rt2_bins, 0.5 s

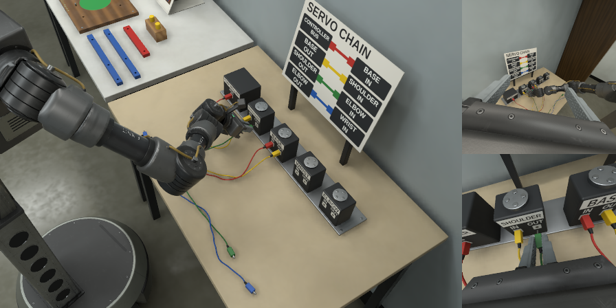R 642 -360 60, 69 -21 -69, -29 -96 0, 13. L 400 38 653, 41 -87 -29, -91 -41 -5, 110. Camera -145 -1010 1199, 46 42 -78, 68 -73 0

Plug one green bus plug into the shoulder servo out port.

0 143 123 129 128 128 128 255 128 128 128 128 128 128 0
